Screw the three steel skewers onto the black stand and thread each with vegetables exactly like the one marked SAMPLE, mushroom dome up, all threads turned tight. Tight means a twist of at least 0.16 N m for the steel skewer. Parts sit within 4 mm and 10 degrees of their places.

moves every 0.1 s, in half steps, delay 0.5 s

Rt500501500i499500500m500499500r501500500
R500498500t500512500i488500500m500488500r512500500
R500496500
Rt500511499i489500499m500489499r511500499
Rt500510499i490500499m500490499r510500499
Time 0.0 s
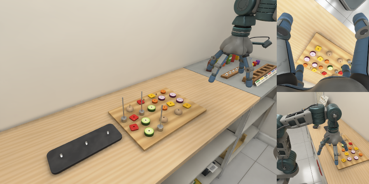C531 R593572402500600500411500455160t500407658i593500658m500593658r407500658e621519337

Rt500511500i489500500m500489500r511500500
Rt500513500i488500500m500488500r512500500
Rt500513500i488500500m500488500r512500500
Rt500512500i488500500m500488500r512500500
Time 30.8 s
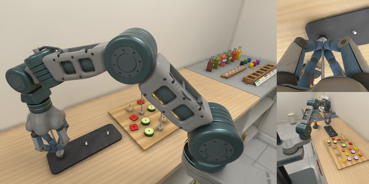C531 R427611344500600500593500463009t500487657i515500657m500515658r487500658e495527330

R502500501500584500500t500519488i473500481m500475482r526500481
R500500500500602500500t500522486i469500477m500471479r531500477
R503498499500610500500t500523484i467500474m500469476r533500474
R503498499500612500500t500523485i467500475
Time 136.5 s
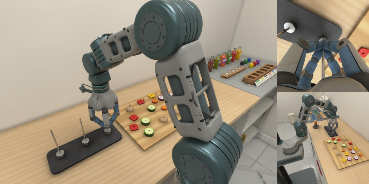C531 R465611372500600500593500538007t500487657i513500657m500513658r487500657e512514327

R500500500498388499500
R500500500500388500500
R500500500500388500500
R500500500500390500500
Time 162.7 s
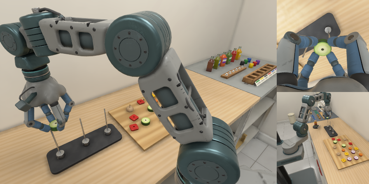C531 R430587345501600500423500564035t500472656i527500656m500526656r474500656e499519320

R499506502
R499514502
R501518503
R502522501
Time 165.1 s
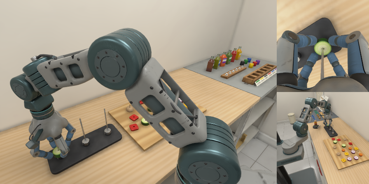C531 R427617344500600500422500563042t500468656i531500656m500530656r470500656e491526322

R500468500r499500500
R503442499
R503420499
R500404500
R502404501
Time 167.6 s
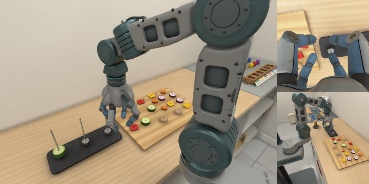C531 R483600362499600500404499527048t500466657i534500658m500534658r466500657e536507321

R532526552503490499500
R520516533502494501500
R512506515
hold
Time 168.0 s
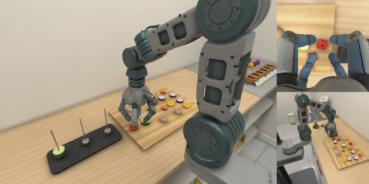C531 R498609376499600500401500513048t500466657i534500658m500534658r466500657e540507330

hold
R498498499
R498500499
R500512500
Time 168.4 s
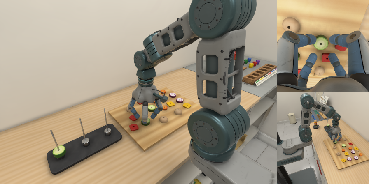C531 R506615388500600500400500505048t500466657i534500658m500534658r466500657e540508340

R500524500
R500530500
R500530500
R500524500500498500500
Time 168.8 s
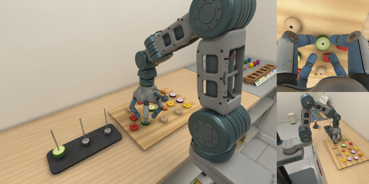C531 R507615388500600500400500505048t500466657i534500658m500534658r466500657e541509340

R500516500
R500508500
Rt500499500m500501500
Ri501500500
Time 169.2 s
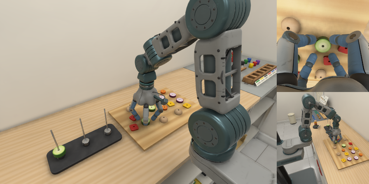C531 R506620389500600500400500505048t500466657i534500658m500534658r466500657e539509342

hold
hold
R500500500
R500496500t500505500i495500500m500495500r505500500
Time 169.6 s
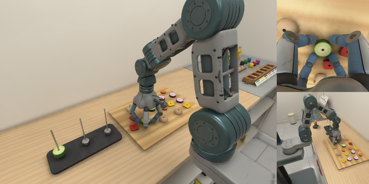C531 R506623388500600500400500504048t500467657i534500657m500533657r466500657e538510344

R500494500t500501500i498500500m500498500r502500500
Rt500506498i490500497m500490497r510500497
Rt500510496i484500494m500483494r516500494
Rt500503501i496500501m500496501r504500501
Rt500498501i499500500m500501501r501500500
Rt500503499i492500497m500494497r508500497
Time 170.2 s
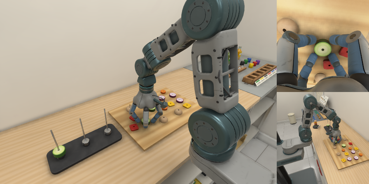C531 R506622388500600500400500504045t500468657i532500657m500532657r468500657e538510344

Rt500508496i485500493m500486493r515500493
R500500500t500510495i483500492m500484492r517500492
R500492500t500509496i484500493m500486494r516500493
R500482500
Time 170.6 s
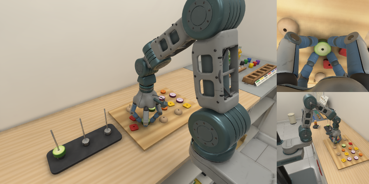C531 R506622388500600500400500504037t500471657i529500657m500527657r471500657e538510344

R500470500t500508497
R500462500
R500464500
R501474498
R500486500
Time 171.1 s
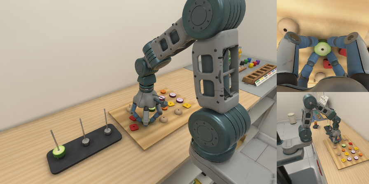C531 R506621389500600500400500504034t500472656i527500656m500526656r473500656e538510343

hold
hold
hold
R493492495
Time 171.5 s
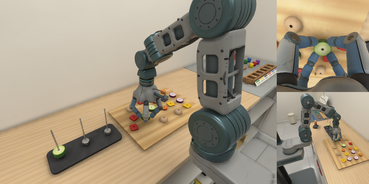C531 R506614388500600500400500504034t500472656i527500656m500526656r473500656e541508340

R481480489
R463462480
R448446474
R437436468
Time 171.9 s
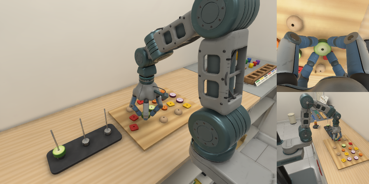C531 R506613388500600500400500504034t500472656i527500656m500526656r473500656e541508339

R431432466
R430432466
R430434466
R432446464
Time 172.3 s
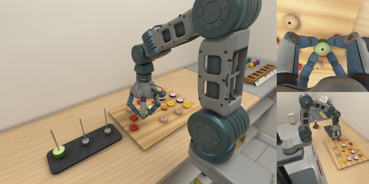C531 R502608386500600500400500504034t500472656i527500656m500526656r473500656e541508336

R434462465
R431482466
R426498464
R417506459
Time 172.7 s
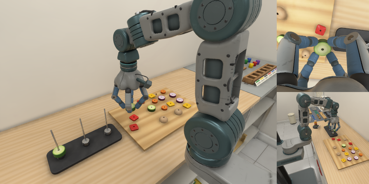C531 R488594379500600500400500504034t500472656i527500656m500526656r473500656e537507331

R410506454
R412506455
R421506460
R442504472
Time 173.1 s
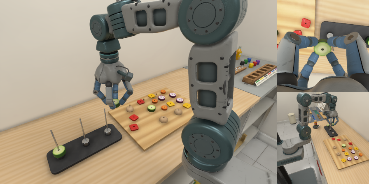C531 R473585372500600500400500504034t500472656i527500656m500526656r473500656e530508329

R464502482
R484500492
hold
hold
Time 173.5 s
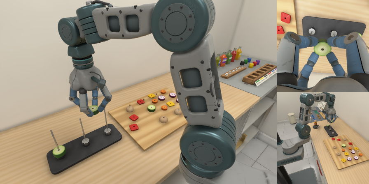C531 R455586362500600500400500504034t500472656i527500656m500526656r473500656e517511328

hold
R502506501
R502514501
R500520500
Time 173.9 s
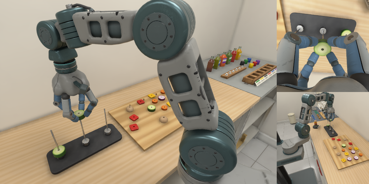C531 R446587358500600500400500505034t500472656i527500656m500526656r473500656e511514327

R500524500
R500540500
R502558501
R500570500
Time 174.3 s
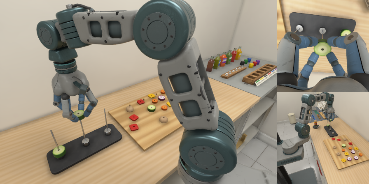C531 R446587358500600500400500504034t500472656i527500656m500526656r473500656e511514327

R500574500
R500574500
R502566501
R502548501
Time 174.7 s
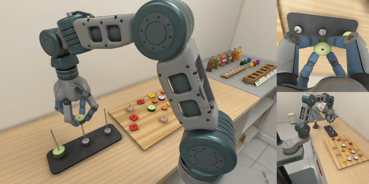C531 R446593358500600500400500504034t500472656i527500656m500526656r473500656e510514328

R502528501t500505498i488499495m500490496r512499495
R500512500t500502500i496500499m500497499r504500499
Rt500499500i501500500m500501500r499500500
Rt500497500i503500500m500503500r497500500
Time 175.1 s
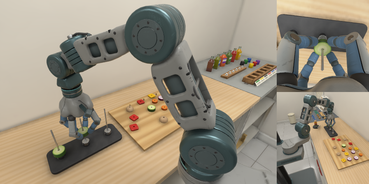C531 R446609358500600500400500504034t500472656i527500656m500526656r473500656e506517330

Ri503500500m500503500r497500500
Rt500498500
Rt500499500
Rt500499500i503500500m500504500r497500500
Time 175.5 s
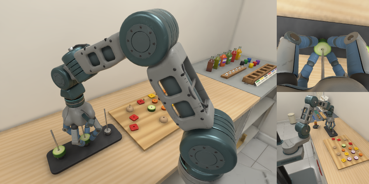C531 R446617358500600500400500504035t500472656i528500656m500526656r472500656e504518331

Rt500498501m500504501
Rt500497501m500504501r497500500
Ri502500501m500503501r498500501
hold
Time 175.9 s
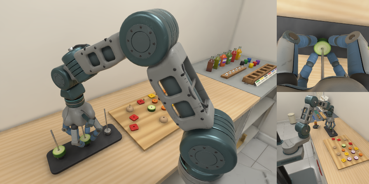C531 R446617358500600500400500504042t500468656i531500657m500530656r469500657e504518331

hold
R500486500
R500466500
R500434500
R500410500
R500400500
R503404503
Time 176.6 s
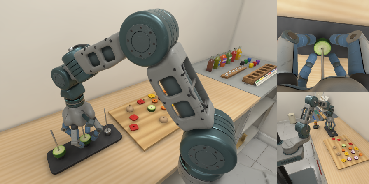C531 R446617358500600500400500504050t500466657i535500658m500534657r465500658e504518331

R520424516501504498500
R541448532501510498500i498500500m500499500r502500500
R564472551498516499500t500503499i493500498m500494498r507500498
R580490566498520499500t500499501i499500500m500499500r501500500
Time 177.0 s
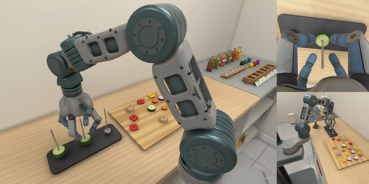C531 R446604358499600500400499504050t500465657i535500658m500535657r465500658e508516329

R588504573500522500500t500500501i501500500r499500500e546488515
R589512571500522500500
R586522568501520498500
R588530569501520498500m500501500
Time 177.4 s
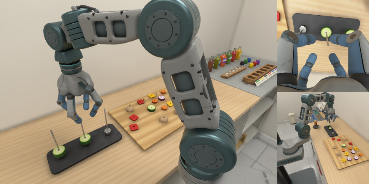C531 R450587361500600501400500508050t500465657i535500658m500535657r465500658e514513328

R584540567500520500500
R581548564500520500500
R579552563501518498500
R579552563501518498500
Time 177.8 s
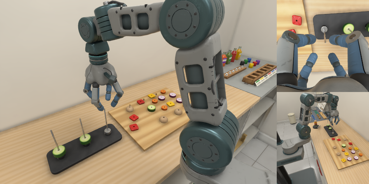C531 R468587376499600500403499523048t500466658i533500657m500533657r467500657e525510332

R579552563500520500500
R580554561500520500500
R574550559500518500500
R567546555502516501500
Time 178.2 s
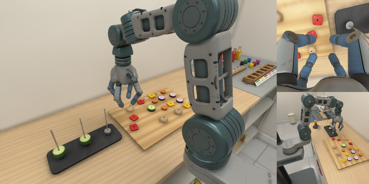C531 R486596390499600500407500537049t500466658i534500657m500534657r466500657e532510338

R551534540502512501500
R533522525501508498500
R515510512
hold
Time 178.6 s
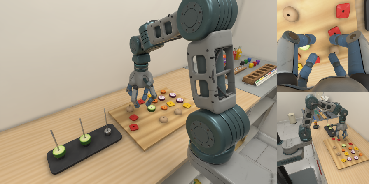C531 R503607404500600499413500550049t500466658i534500657m500534657r466500657e536511347

R500498500502500501500
hold
hold
R500508500
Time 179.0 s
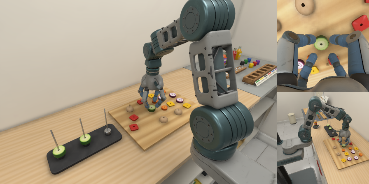C531 R515615413500600499418500558049t500466658i534500657m500534657r466500657e539514355

R500516500
R500524500
R500530500
R500524500
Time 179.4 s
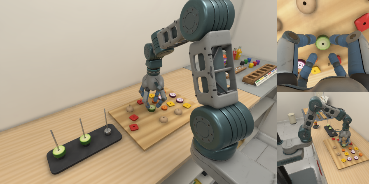C531 R515615413500600500419500558049t500466658i534500657m500534657r466500657e539514356

R500514500
R500506500
hold
R500500500
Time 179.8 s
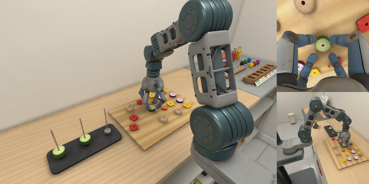C531 R515618413500600500419500558049t500466658i534500657m500534657r466500657e539515357

R500500500t500506500i490500500m500490500r510500500
hold
Rt500506500i495500500m500496500r505500500
Rt500502499
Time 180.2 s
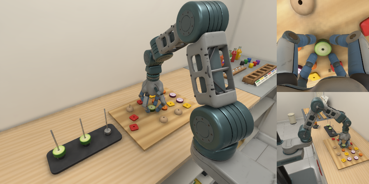C531 R515622413500600500419500558049t500466658i534500657m500534657r466500657e538516359

Rt500506497i492500496m500493496r508500496
Rt500510495i484500493m500484493r516500493
Rt500512495i480500491m500480491r520500491
hold
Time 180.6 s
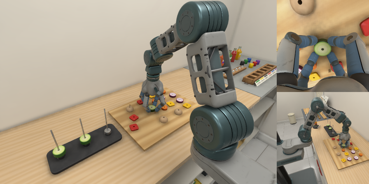C531 R515622413500600500419500558039t500470658i528500658m500528658r472500658e538516359

R500496500i482500492m500482493r518500492
R500488500
R500476500
R500464500
R500460500
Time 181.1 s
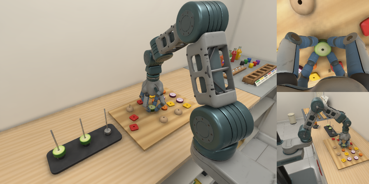C531 R515622413500600500419500558035t500472657i527500657m500527657r473500657e538516359

R500468500
R500480500
hold
hold
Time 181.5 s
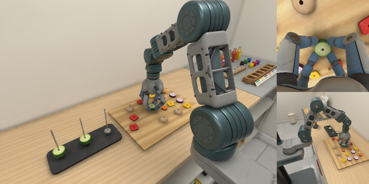C531 R515620413500600500419500558035t500472657i527500657m500526657r474500657e539515357

hold
R492492493
R482482485
R464468470
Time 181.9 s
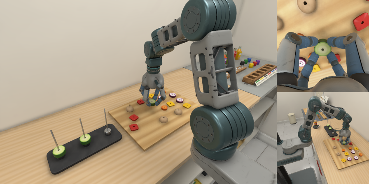C531 R515613413500600500419500558035t500472657i527500657m500526657r474500657e540513355

R449454458
R438444449
R435442446
R433442443
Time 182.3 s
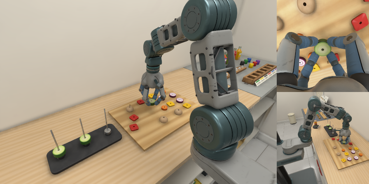C531 R514612412500600500419500558035t500472657i527500657m500526657r474500657e540513354

R432444443
R428452440
R425462438
R424472436
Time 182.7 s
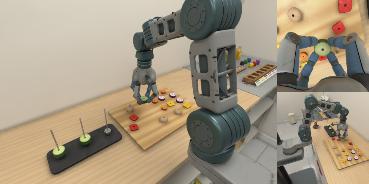C531 R503601403500600501419500558035t500472657i527500657m500526657r474500657e537511346

R422482435
R425490438
R431496445
R449500458
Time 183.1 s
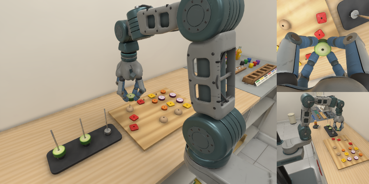C531 R488590390500600501419500558035t500472657i527500657m500526657r474500657e533509337

R469500474
R487500489
hold
R500500500
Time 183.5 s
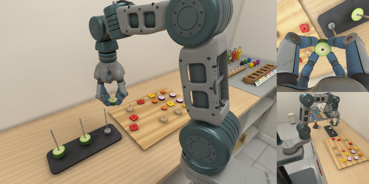C531 R471586377500600500419500558035t500472657i527500657m500526657r474500657e526509331

hold
hold
R502506501t500510497i482501492m500482492r518501492
R500514500
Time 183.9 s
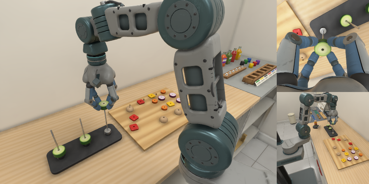C531 R465587372500600500419500558035t500472657i527500657m500526657r474500657e522510329

R500520500
R500526500
R500540500t500510496i482501492r518501492
R500558500i482501492r518501492
R500570500i482501492m500482491r518501492
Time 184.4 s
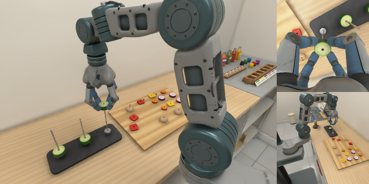C531 R466587372500600500419500558035t500472657i527500657m500526657r474500657e523510329

R500576500i482501492r518501492
R502574501i482501492r518501492
R502566501i482501492r518501492
R500548500i482501492r518501492
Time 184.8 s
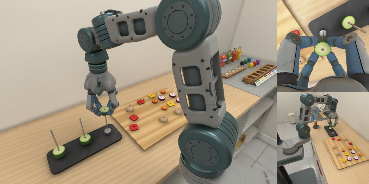C531 R465595372500600500419500558035t500472657i527500657m500526657r474500657e521511330

R500528500t500508497i486501494m500486494r514501494
R500512500t500503499i495500498m500495498r505500498
Rt500499500i501500500m500501500r499500500
Rt500497500i503500500m500503500r497500500
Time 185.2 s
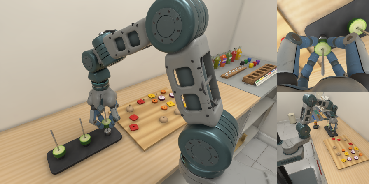C531 R465611372500600500419500558035t500472657i527500657m500526657r474500657e517513333

Rt500495500i505500500m500505500r495500500
Rt500494500i507500500m500507500r493500500
hold
Rt500498500i503500500m500503500r497500500
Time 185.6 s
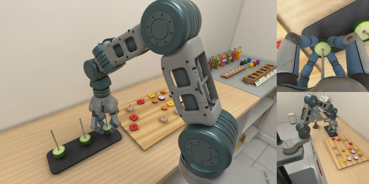C531 R465617372500600500419500558036t500472657i527500657m500527657r473500657e515514335

hold
hold
R500488500
R500470500
